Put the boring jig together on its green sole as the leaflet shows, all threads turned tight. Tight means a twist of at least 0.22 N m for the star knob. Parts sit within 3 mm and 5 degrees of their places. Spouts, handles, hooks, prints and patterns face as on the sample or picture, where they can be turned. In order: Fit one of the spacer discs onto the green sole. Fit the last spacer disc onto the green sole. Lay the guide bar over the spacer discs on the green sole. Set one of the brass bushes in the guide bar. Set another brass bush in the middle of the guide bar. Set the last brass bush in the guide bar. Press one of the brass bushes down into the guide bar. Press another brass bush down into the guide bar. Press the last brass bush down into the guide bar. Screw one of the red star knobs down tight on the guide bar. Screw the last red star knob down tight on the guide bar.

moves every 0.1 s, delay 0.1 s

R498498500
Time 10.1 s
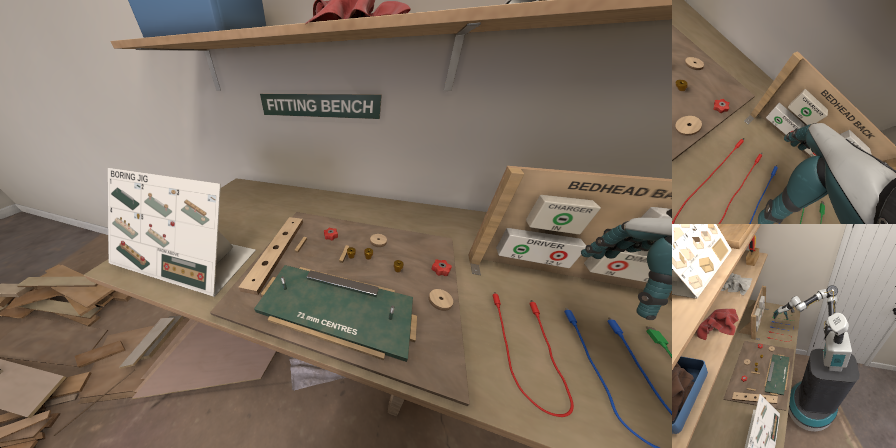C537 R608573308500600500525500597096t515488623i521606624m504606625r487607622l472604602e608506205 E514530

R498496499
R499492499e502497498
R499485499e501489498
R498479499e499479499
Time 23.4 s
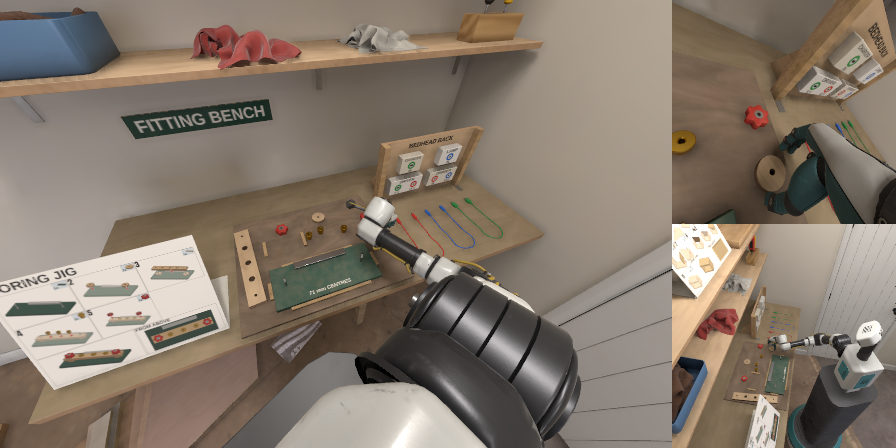C547 R542664395501600500545500589060t515509624i524582625m506587625r490540566l478539560e572613303 E458546

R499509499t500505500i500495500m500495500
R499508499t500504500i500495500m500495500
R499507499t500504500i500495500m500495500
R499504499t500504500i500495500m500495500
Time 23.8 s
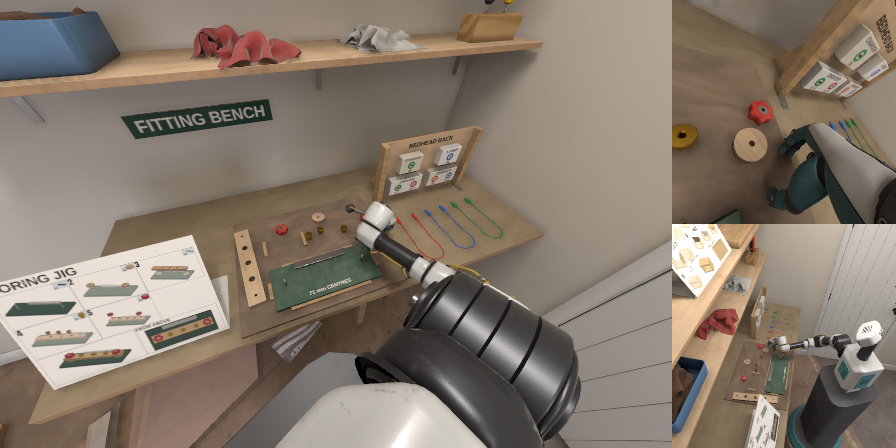C547 R541668395500600500545500589050t515514624i524576625m506582625r490540566l478539560e571614302 E458546

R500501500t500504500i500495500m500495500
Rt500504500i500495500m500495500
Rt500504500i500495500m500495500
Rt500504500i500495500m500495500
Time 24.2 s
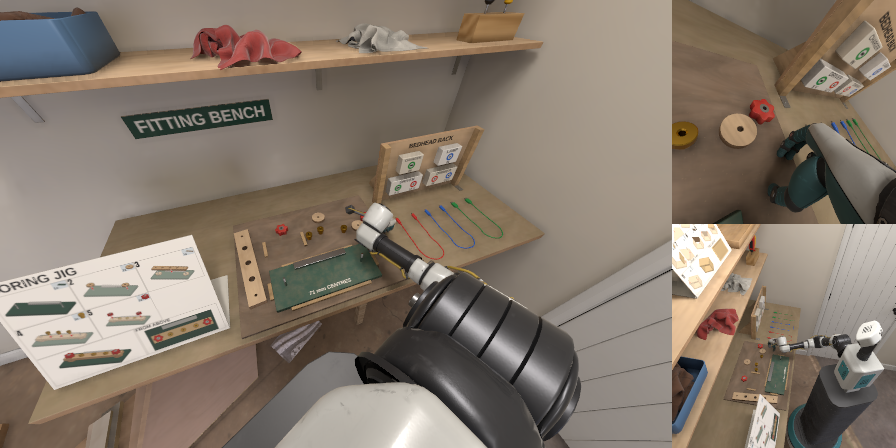C547 R541669395501600500545500589038t515519624i524569625m506575625r490540566l478539560e570615302 E458546

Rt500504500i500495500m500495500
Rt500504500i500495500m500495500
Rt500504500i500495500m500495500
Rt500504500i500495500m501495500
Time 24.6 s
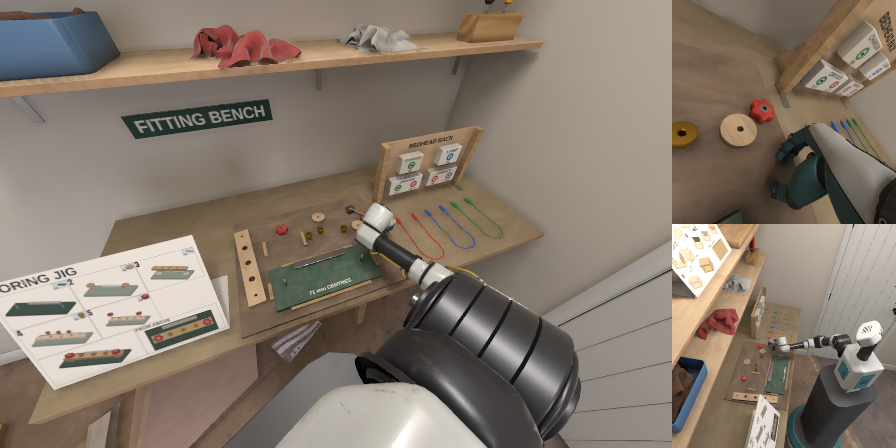C547 R541669395501600500545500589027t515524624i524563625m506568625r490540566l478539560e570615302 E458546

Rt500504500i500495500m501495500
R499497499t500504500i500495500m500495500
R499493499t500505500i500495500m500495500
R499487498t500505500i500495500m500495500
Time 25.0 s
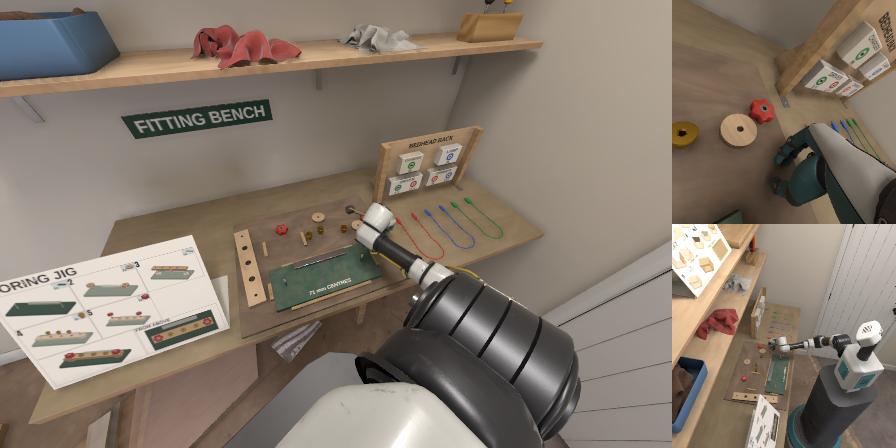C547 R541668395500600500545500589017t515528624i524558626m506563625r490540566l478539560e570615302 E458546

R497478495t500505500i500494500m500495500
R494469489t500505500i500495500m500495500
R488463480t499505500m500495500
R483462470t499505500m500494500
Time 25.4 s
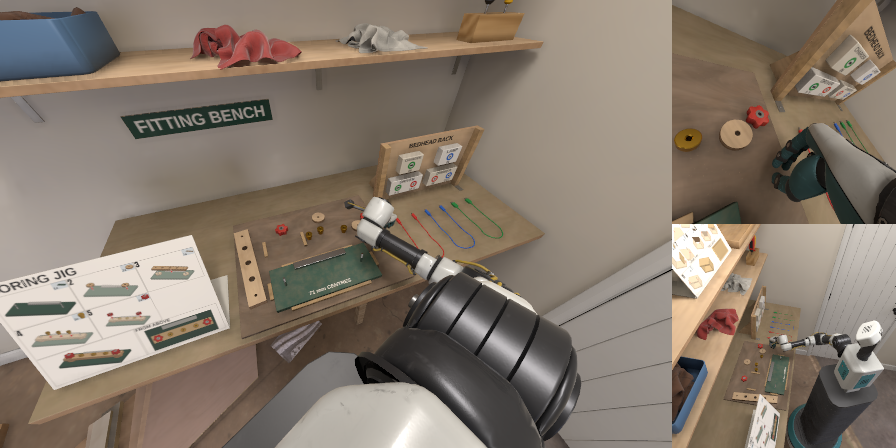C547 R540659393501600500545500589005t516534624i524552626m506556626r490540566l478539560e574611303 E458546

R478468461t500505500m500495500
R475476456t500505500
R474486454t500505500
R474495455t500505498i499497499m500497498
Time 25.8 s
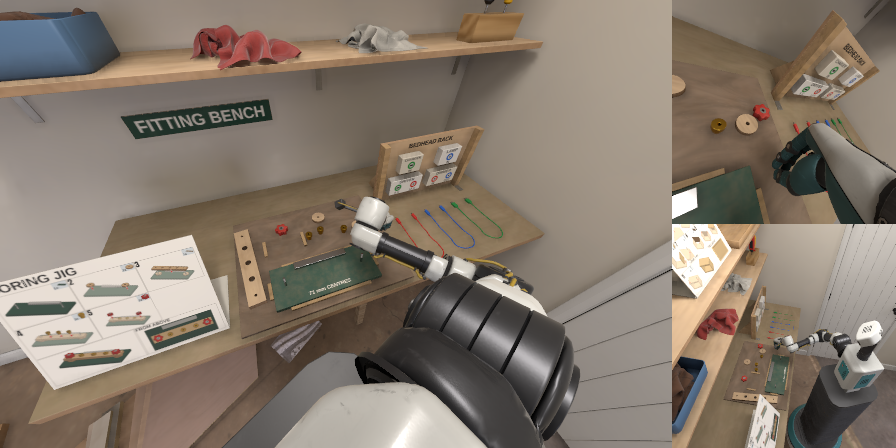C547 R530647375501600501545499589000t515540625i524551626m507551626r490540566l478539560e580609299 E458546

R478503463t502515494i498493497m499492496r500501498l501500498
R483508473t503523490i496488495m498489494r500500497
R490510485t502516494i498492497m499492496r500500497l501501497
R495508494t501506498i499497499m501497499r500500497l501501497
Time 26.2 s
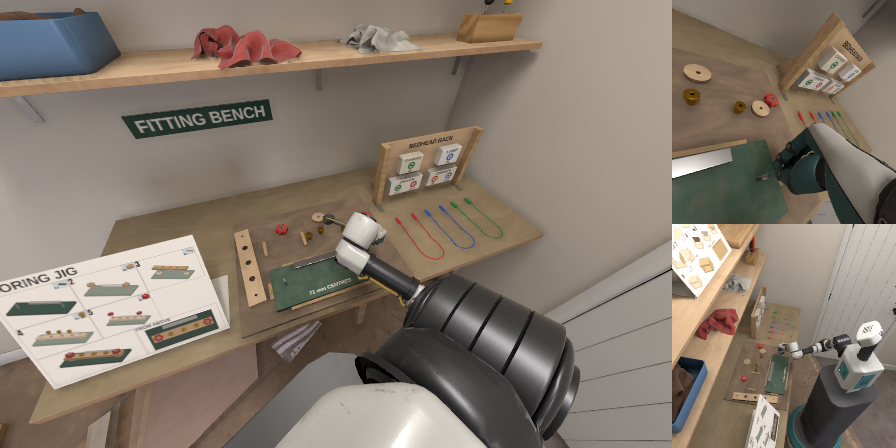C547 R524650364501600500545500589000t514544623i523550625m504548624r490540563l479539557e570622288 E458546

R498504499t501500499i500499499m502501500r500500497
Rt500500499i500499499r500500497l500500498
Rr500501498l500500498
hold
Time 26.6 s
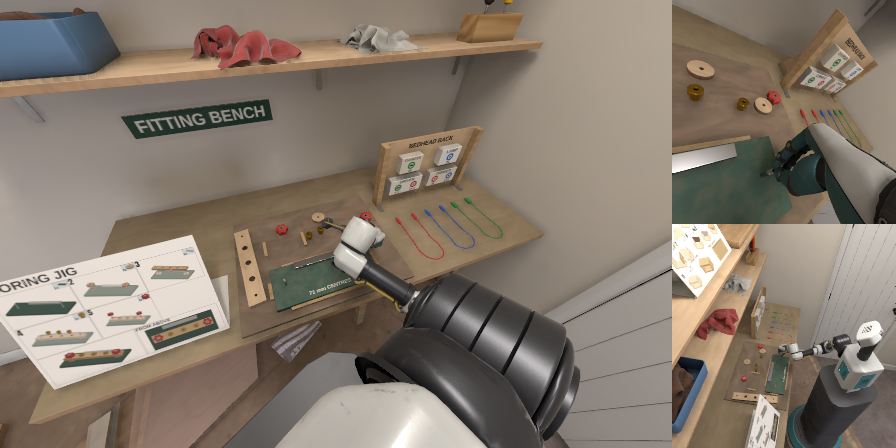C547 R524651364501600500545500589000t515542623i524550625m506550625r490541560l479540554e569623287 E458546

hold
Rl500500501
Rr500500501
R498498499
hold
Ri499498500
hold
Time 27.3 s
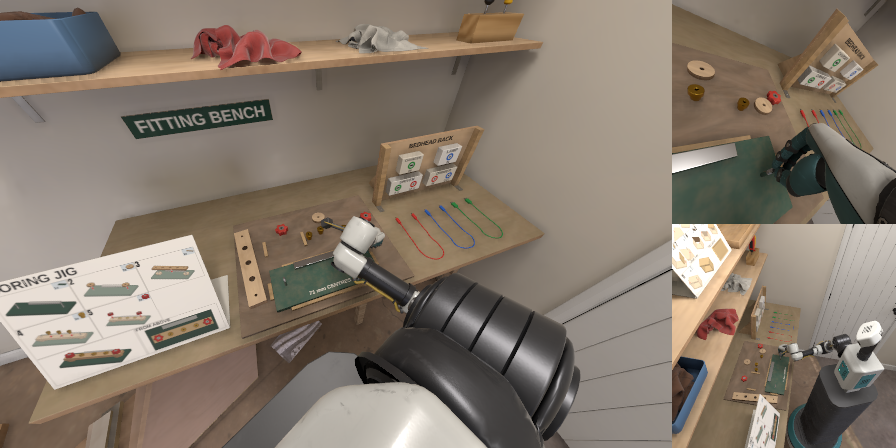C547 R524651363501600500545500589000t515542623i524550625m506550625r490541561l478540555e569623287 E458546

R498499500m500499500
Ri499498499
R498495501500499500500t500498501i500503500m500504501
R499489503500498501500t500482503i503520503m501518503r500500502l500500502
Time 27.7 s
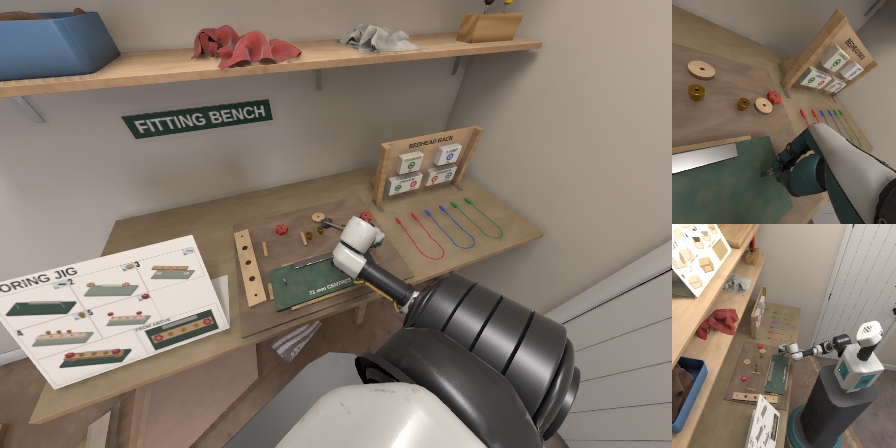C547 R524651364500600500545500589000t515541623i524550625m506550625r490541561l478540555e569623287 E458546

R499485511500494501500t500466502i501535502m501535502l501498503
R499485520500490500500t500465500i501534499m500535499r500500502
R499489530500485500500i498522497m499524497r500500502l501499502
R499494537500482500500m499510498r500500502
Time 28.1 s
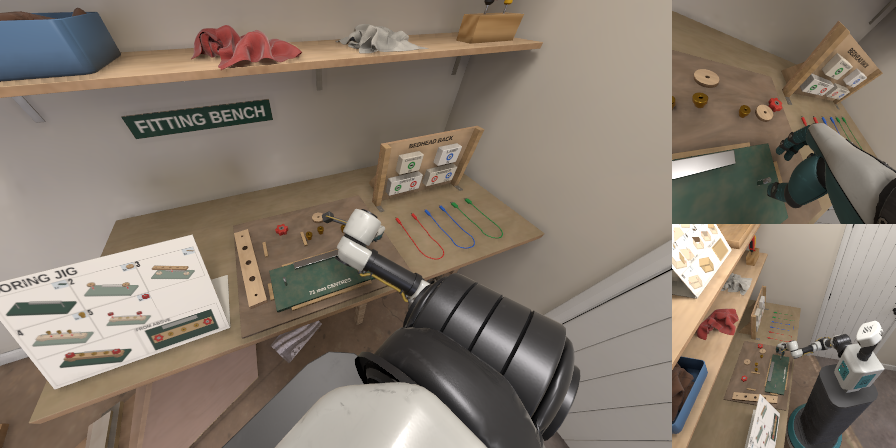C547 R524646369500600500535500593062t515508625i525585627m507585626r490541563l479538558e577614297 E458546

R499499540500480500500r500500502
R498502541501479500500r500500502l500501501
R498505541501479501500
R499508541501479501500i500501500
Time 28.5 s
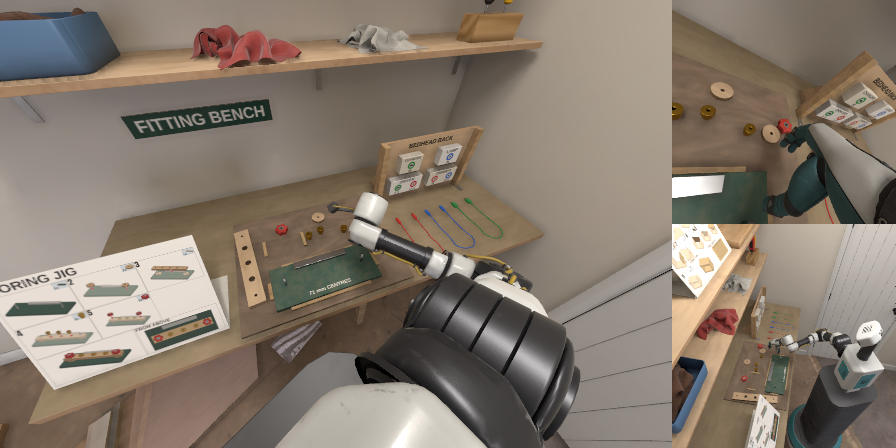C547 R524646383500600499512501599074t515502624i524591625m506591625r490541565l479539559e581605304 E458546

R499512542501479500500
R499516542501479500500
R499520538501481500500
R499523531501484500500
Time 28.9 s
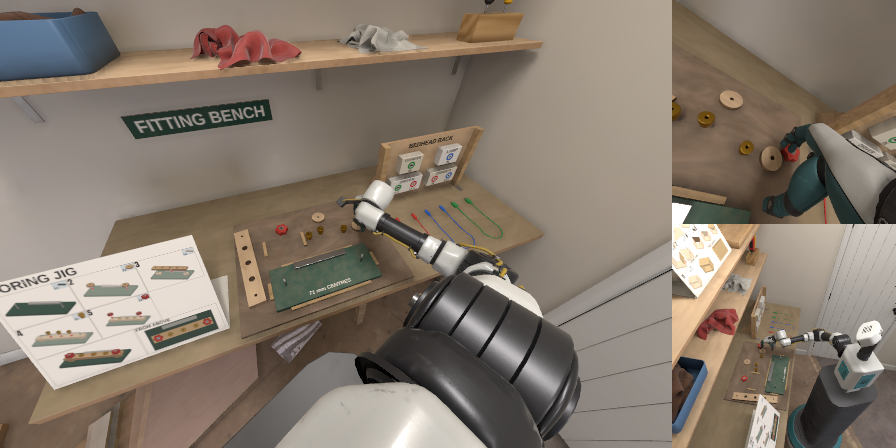C547 R524651400500600499483501599074t515502624i524591625m506591625r490541566l479539559e575606310 E458546

R498522521501489500500
R498518510501494500500
R499511503
hold
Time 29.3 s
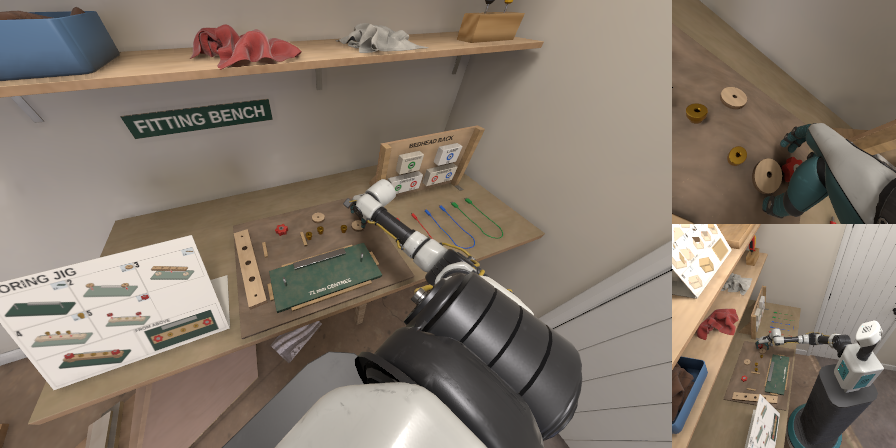C547 R524660409500600500467500595074t515502624i524591625m506591625r490541566l479539559e565610312 E458546

R500500499
R500499499500500500500
hold
R499498499
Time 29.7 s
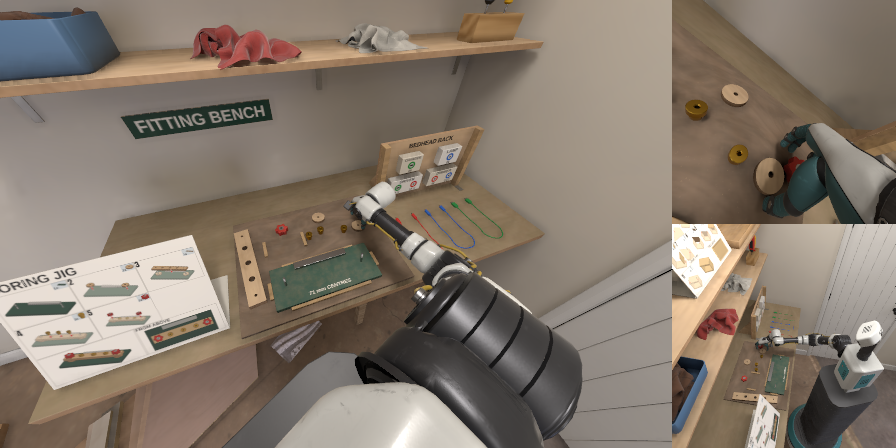C547 R524661410500600500467500594074t515502624i524591625m506591625r490541566l479539559e564611312 E458546

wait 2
R500498498
hold
R500498498
hold
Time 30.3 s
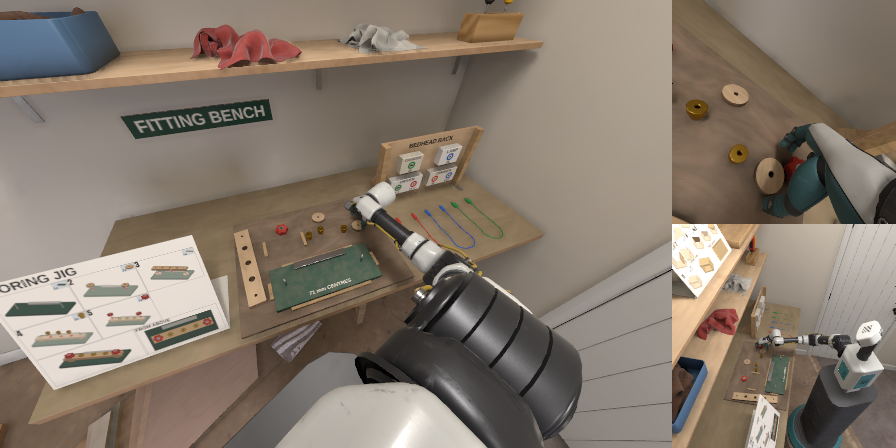C547 R524661409500600500467500594074t515502624i524591625m506591625r490541566l479539559e565610312 E458546

hold
R499499499t500501500i500499500m500499500
R500504499t500505500i500495500m500495500
R500509499
R500512498t500504500i500495500m500495500
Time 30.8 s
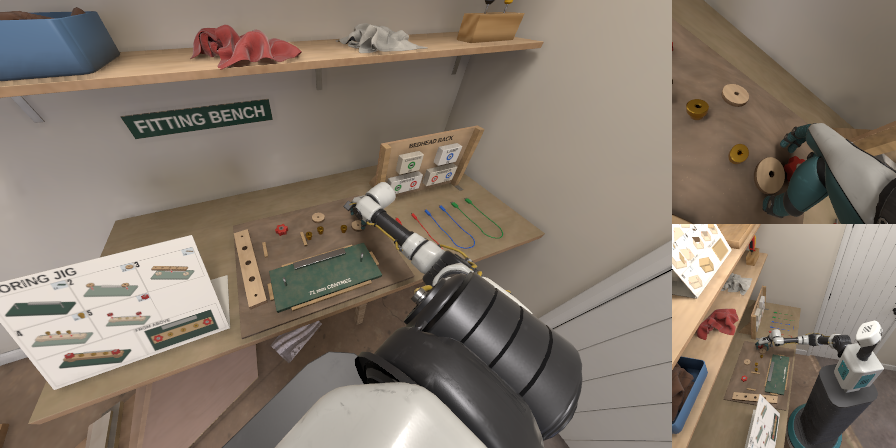C547 R524663409500600500467500594069t515505625i524588625m506588625r490541566l479539559e564611312 E458546

R499512499t500504500i500495500m500495500
R500511499t500504500i500495500m500495500
R500508499t500504500i500495500m500495500
Rt500504500i500495500m500495500
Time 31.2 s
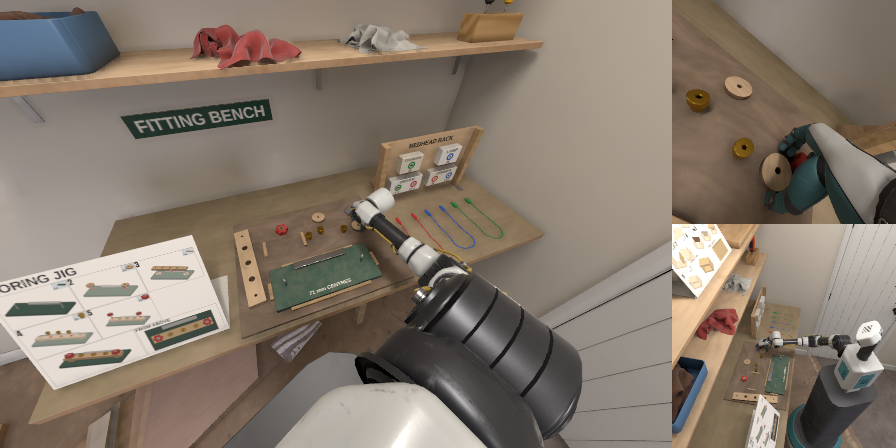C547 R524668409500600500467500594058t515509624i524582625m506582625r490541566l479539559e562613311 E458546

R499500499t500504500i500495500m500495500
Rt500504500i500495500m500495500
Rt500499500i500495500m500495500
R500498499t500506500i499497500m500498500
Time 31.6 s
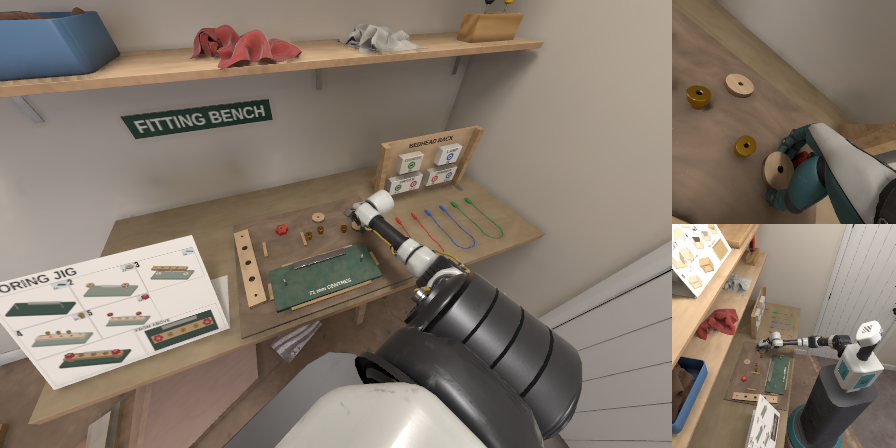C547 R524669409500600500467500594050t515512625i524577625m506577625r490541566l479539559e561613311 E458546

Rt501521497i499492499m500493498r500500498l500500498
Rt502535492i498487497m500488496r500500497
Rt503537490i498483496m500485495l501500497
R499494499t503537489i498480495m500482494r500500497
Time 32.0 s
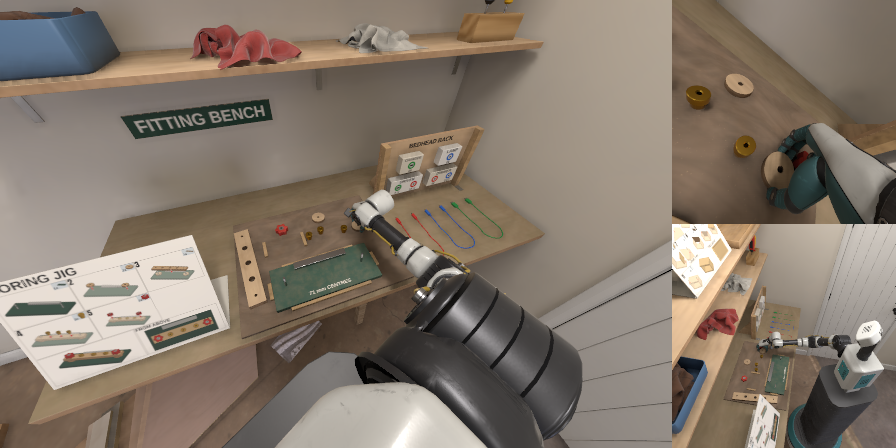C547 R524669409500600500467500594046t515515624i524577625m506576625r490541564l479539558e561613311 E458546

R499488497500501499500t503536490m500481494r500500497l501501498
R499477493500503499500l500500498
R500469487500505500500r499500497l500500498
R500464475500511500500
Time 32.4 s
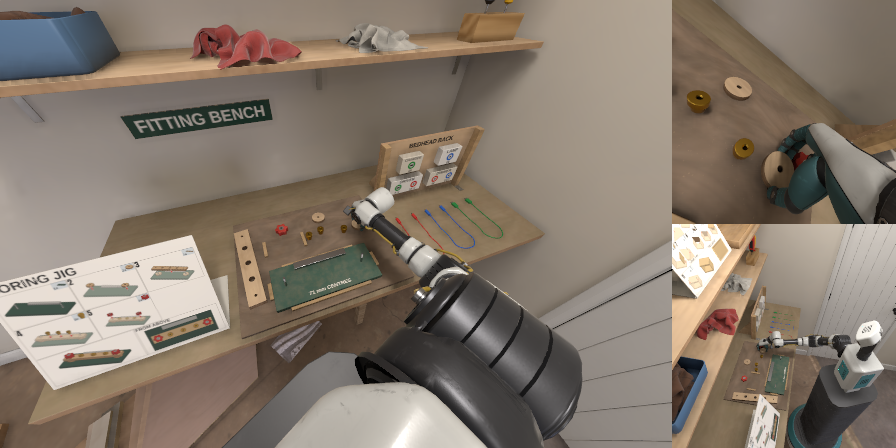C547 R524663408500600500469500595046t515515624i524576625m506575625r491541561l479540555e566611310 E458546

R500464462500516500500r500501497l500501498
R499469454500519500500
R499477452500520500500
R499484452499521500500t504537489r499501498l500501498
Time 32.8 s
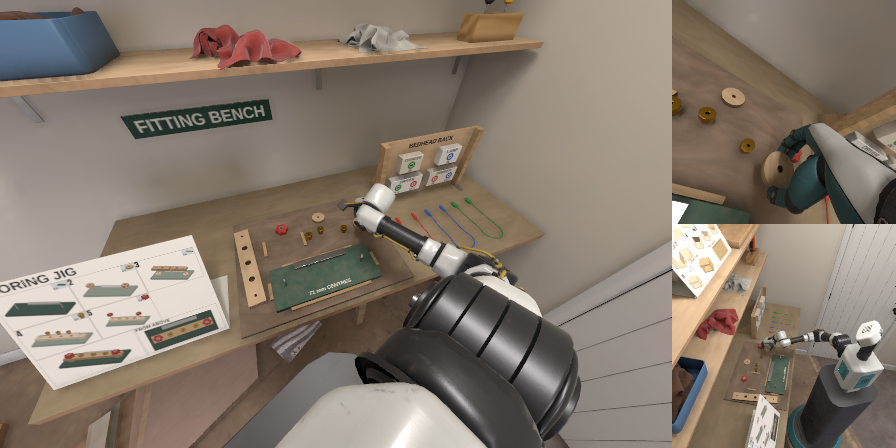C547 R524650393500600501491499600046t515515624i524576625m506575625r490541558l479541553e581603306 E458546

R499489453499521500500
R498495454499521500500
R498500455499520500500
R498505460499517500500
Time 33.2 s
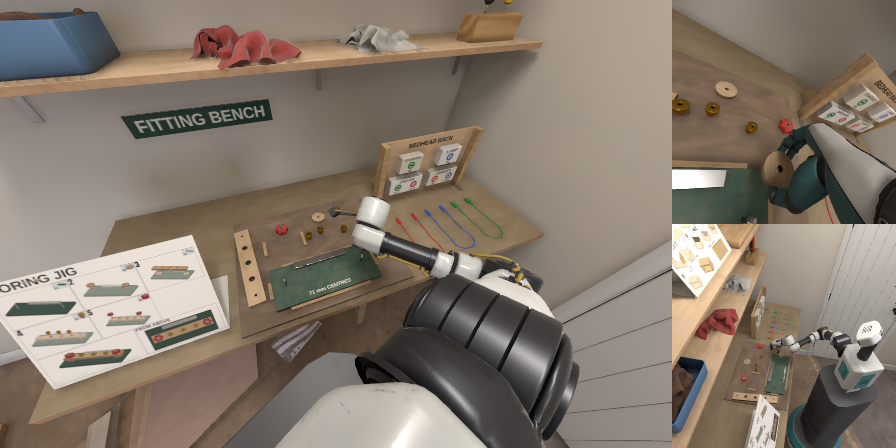C547 R524647375500600501519499598046t515515624i524576625m506575625r490542556l478542551e582608298 E458546

R499508469499513499500
R499510481499509499500
R498509491
R498505497
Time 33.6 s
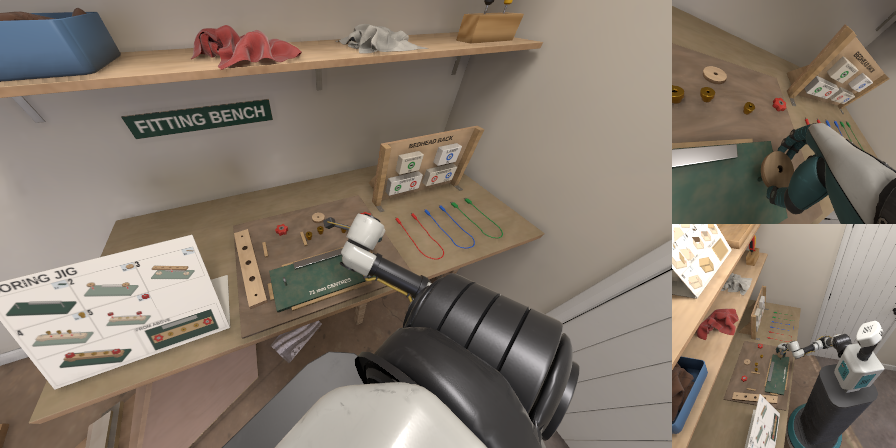C547 R524650364500600500535500594046t515515624i524576625m506575625r490542556l478542551e575619289 E458546

hold
R499499500500500500500
hold
hold
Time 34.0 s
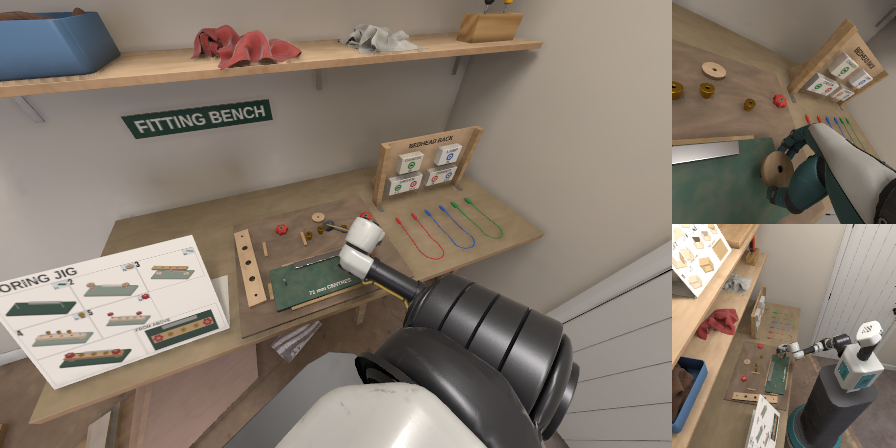C547 R524651364500600500536500593046t515515624i524576625m506575625r490542556l478542551e574619288 E458546

R498500499
R498502499501500500500
R499503499
R499504499
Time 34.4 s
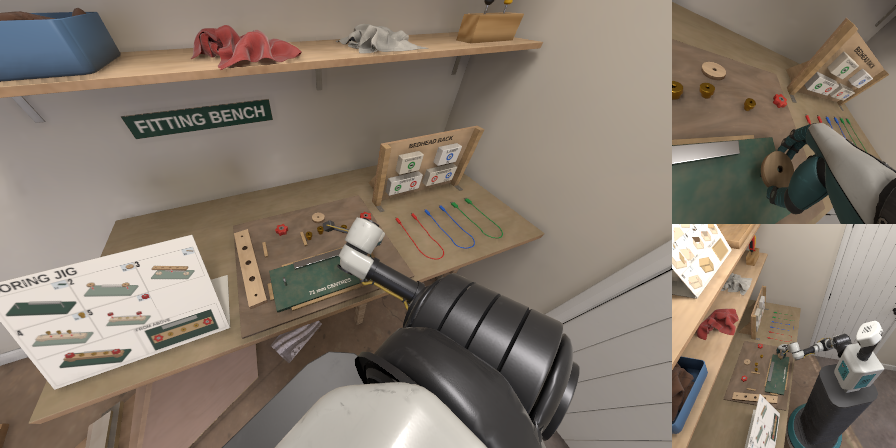C547 R524652364500600500536500593046t515515624i524576625m506575625r490542556l478542551e574620287 E458546

R499504500
R498504500
R498504500
R499505500
